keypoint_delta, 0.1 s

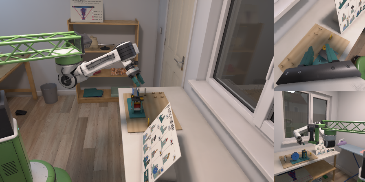R 46 605 1245, 56 71 -43, -62 0 -79, 42. Base. Camera 1659, 2 47 88, 100 -3 0

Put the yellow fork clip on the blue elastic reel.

R504500440505501529522500518 B500500500
